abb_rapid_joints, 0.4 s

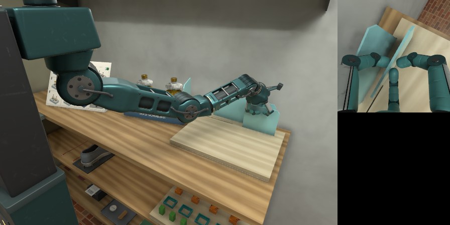R joints 31 61 46 26 -44 139, 735 -356 930, 43 -26 -87, -90 -1 -44, 13, tips 0 -14 138, 13 7 136, -14 8 137. Torso joints 557. Base. Camera -215 -488 1366, 73 51 -45, 57 -82 0
MoveAbsJ [31.0,60.8,46.3,25.7,-43.7,138.6], vmax, fine, tool0;
g_MoveTo 13.4;
Set_thumb [0.0,-14.5,137.7];
Set_index [12.5,7.2,136.4];
Set_middle [-13.9,8.0,137.2];
Set_torso [557.4];
Set_base [0.0,0.0,0.0];

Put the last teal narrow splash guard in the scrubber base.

MoveAbsJ [31.0,60.6,46.4,25.7,-43.6,138.6], vmax, fine, tool0;
g_MoveTo 5.3;
Set_thumb [0.0,-16.3,136.7];
Set_index [6.5,3.5,136.4];
Set_middle [-6.3,3.5,136.4];
Set_base [0.2,0.0,0.0];
